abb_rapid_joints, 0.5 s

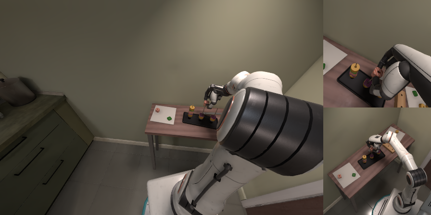R joints 46 0 113 23 51 -59, 508 -284 181, 5 17 -98, 95 -30 -1, 13, tips 24 43 154, 25 91 156, 9 64 89, -14 60 80, -31 59 73. Torso joints 491. Base. Camera 22 138 683, 71 -15 -69, -21 -98 0
MoveAbsJ [45.6,-0.4,112.7,23.0,50.6,-59.2], vmax, fine, tool0;
g_MoveTo 13.0;
Set_thumb [24.2,43.1,154.0];
Set_index [24.7,91.0,156.1];
Set_middle [9.2,63.8,89.2];
Set_ring [-14.2,60.1,79.7];
Set_little [-31.1,59.4,72.5];
Set_torso [490.8];
Set_base [0.0,0.0,0.0];

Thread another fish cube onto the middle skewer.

MoveAbsJ [45.6,0.4,114.8,25.4,47.4,-59.6], vmax, fine, tool0;
g_MoveTo 0.0;
Set_thumb [25.0,47.2,153.0];
Set_index [25.5,87.0,154.5];
Set_middle [9.3,63.8,89.1];
Set_ring [-14.6,59.8,79.6];
Set_little [-30.1,58.7,73.1];
